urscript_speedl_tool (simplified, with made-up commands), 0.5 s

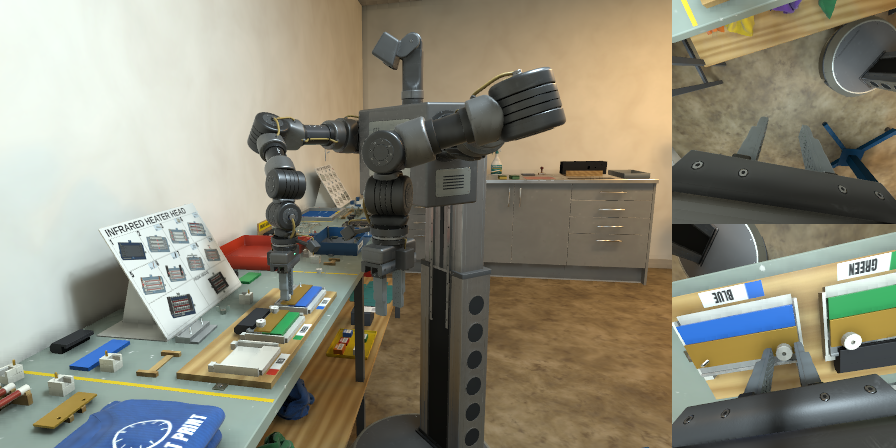R -139 402 1174, 0 100 0, -19 0 -98, 29. L 94 315 838, 0 100 0, 67 -1 74, 44. Base. Camera 461, 0 18 98, 100 2 0

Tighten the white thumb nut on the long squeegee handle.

right: speedl(in_tool([-0.002, -0.001, 0.000, 0.00, 0.00, -0.94]), a=5)
right: rq_move(237)
left: speedl(in_tool([0.000, 0.000, 0.000, 0.00, 0.00, 0.00]), a=5)
left: rq_move(153)
set_base([0.000, 0.000, 0.000])
